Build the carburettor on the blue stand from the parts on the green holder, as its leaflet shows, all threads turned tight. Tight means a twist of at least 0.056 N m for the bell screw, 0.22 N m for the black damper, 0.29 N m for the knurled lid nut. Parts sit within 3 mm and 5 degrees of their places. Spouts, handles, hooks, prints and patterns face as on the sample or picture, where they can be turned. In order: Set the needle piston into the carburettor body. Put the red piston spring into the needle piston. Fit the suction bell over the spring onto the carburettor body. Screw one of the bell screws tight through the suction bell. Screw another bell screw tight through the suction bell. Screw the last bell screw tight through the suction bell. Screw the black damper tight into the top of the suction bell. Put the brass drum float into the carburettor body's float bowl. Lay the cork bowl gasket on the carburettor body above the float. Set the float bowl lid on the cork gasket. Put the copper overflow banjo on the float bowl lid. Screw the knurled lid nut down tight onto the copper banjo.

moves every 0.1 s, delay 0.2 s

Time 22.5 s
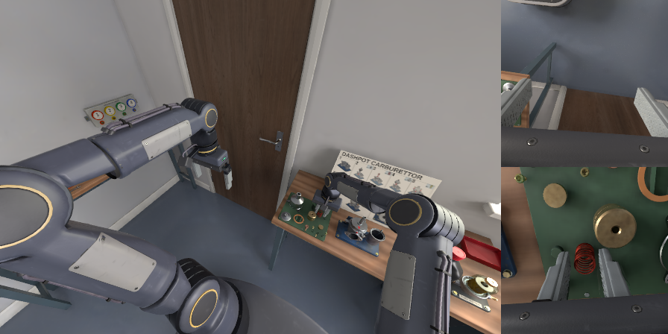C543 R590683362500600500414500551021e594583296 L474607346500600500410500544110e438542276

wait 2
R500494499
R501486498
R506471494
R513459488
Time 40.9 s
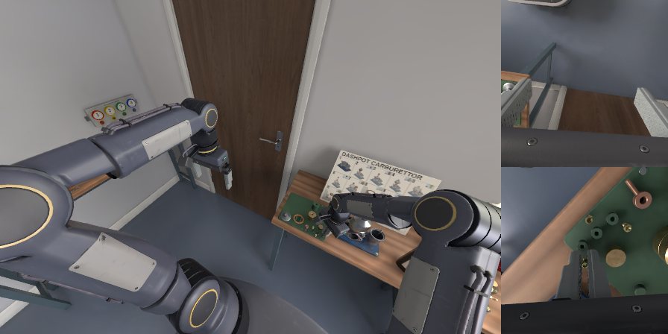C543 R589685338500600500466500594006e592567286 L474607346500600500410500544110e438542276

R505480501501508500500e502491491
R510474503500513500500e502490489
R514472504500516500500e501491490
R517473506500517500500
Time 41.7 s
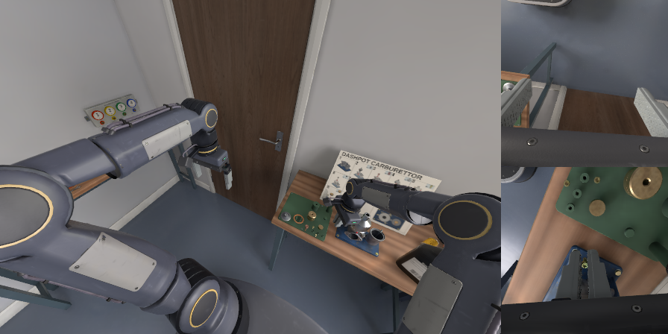C543 R599666342500600500503500600006e593561279 L474607346500600500410500544110e438542276

R520492507500516500500
R516504506500514500500
R509506503500508500500
R503503500
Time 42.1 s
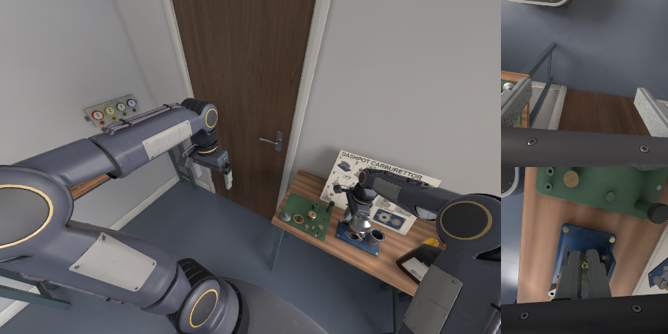C543 R607662345500600500526500596006e594562280 L474607346500600500410500544110e438542276

hold
hold
hold
hold
R500501499
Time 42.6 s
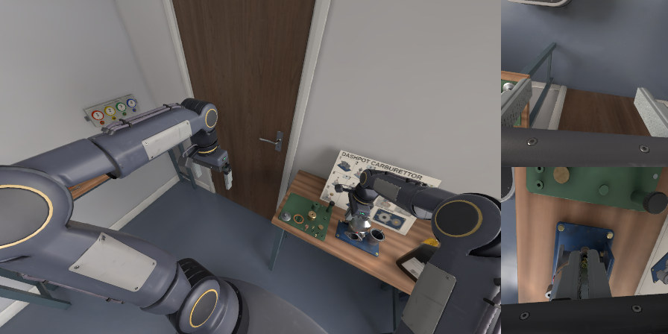C543 R608663345500600500528500596006e594563280 L474607346500600500410500544110e438542276

R500503499
R500504499
R500505499
R500505499
R500505499
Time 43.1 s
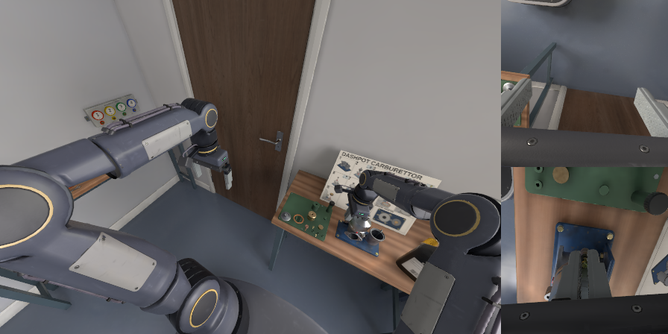C543 R608665345500600500528500596006e594564281 L474607346500600500410500544110e438542276

R500505499
R500504499
hold
hold
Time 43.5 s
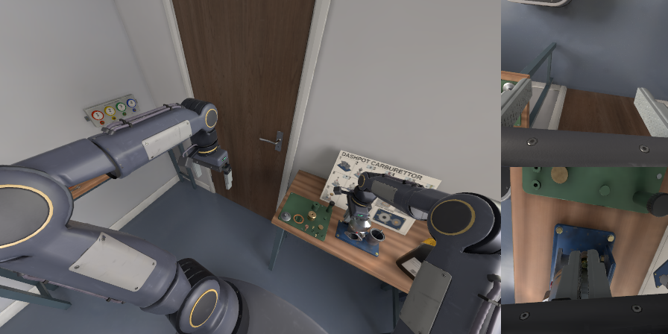C543 R608667345500600500528500596006e594564282 L474607346500600500410500544110e438542276

R500502499500503500500
R500502499500514500500
R500502500500526500500
R500502500500531500500
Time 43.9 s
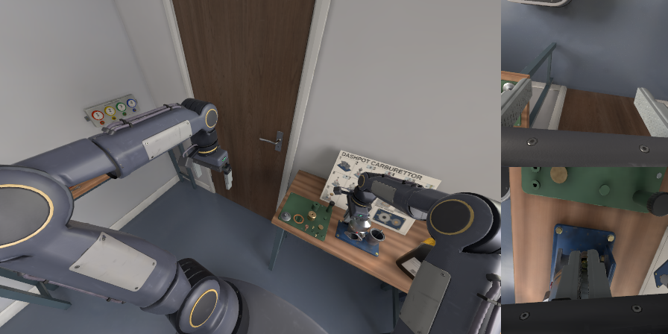C543 R609667346500600500532500595006e593564282 L474607346500600500410500544110e438542277

R500502500500530500505
R500502500500519500500
R500502499500507500500
hold
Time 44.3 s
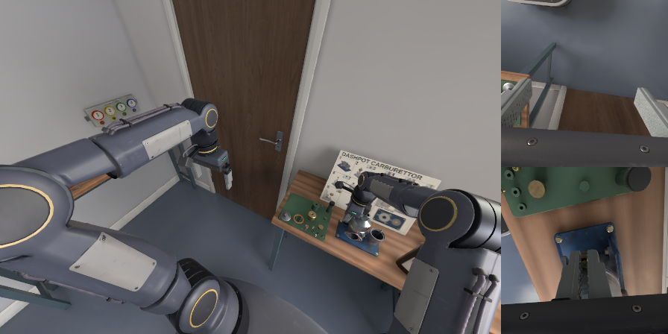C543 R609667346500600500568500573006e590564284 L474607346500600500410500544110e438542277

hold
hold
R499499499500498500500
R499500499500486500500
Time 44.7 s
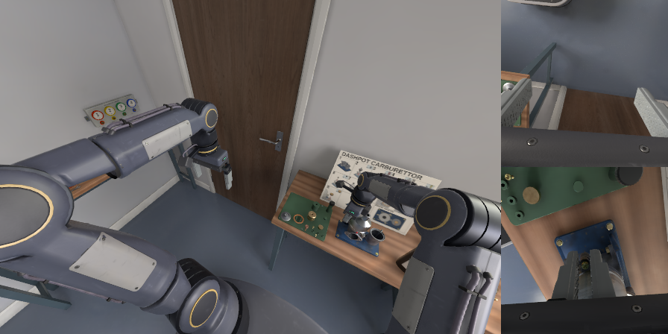C543 R609668346500600500570500571011e590564284 L474607346500600500410500544110e438542276

R499500498501476500500
R500499498501483500500
R500499499500494500500
hold
